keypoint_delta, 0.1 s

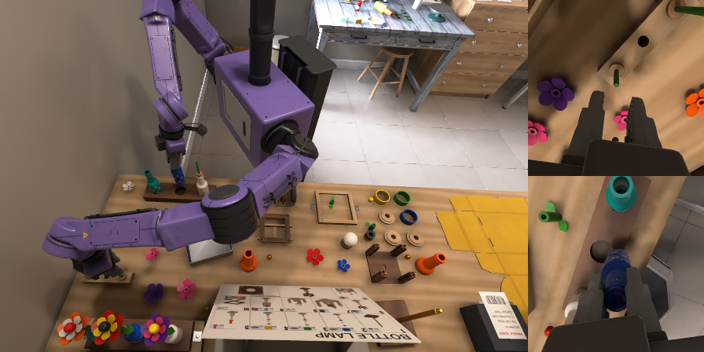R -260 673 521, -18 98 -10, -51 0 86, 21. L -363 723 200, 0 100 0, -51 0 86, 24. Base. Camera 833, 4 81 58, 100 -5 0

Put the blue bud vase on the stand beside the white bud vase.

R501507472496500504502500494 L494510495 B500500500
